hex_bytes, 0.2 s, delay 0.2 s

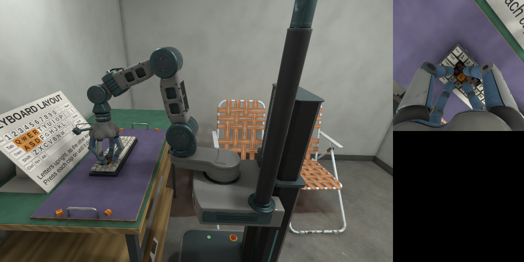R -359 467 701, -1 99 -14, 2 14 99, 34, tips 0 -28 157, 28 0 157, 0 26 156, -27 0 158. Base. Camera 529, 1 43 90, 100 -2 0

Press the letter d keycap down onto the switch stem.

80B7D575C70D7F57E9C4E800800800800800800800800800800800800800800800
